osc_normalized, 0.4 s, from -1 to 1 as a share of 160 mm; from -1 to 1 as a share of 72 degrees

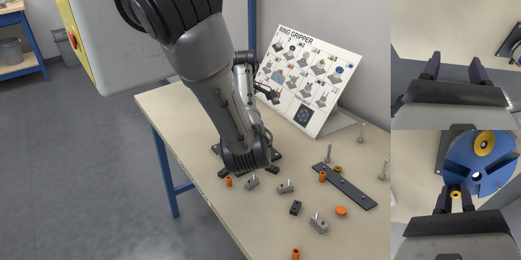R 345 68 135, 0 0 -100, -85 -52 0, 22. L 350 358 229, 0 0 -100, -6 -100 0, 60. Base. Camera -140 -662 698, 32 75 -58, 88 -46 -11

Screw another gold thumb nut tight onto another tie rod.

[-0.005, -0.002, 0.000, 0.000, 0.001, -0.022, 0.21, 0.000, 0.000, 0.000, 0.000, 0.000, 0.000, -0.28, 0.000, 0.000, 0.000]
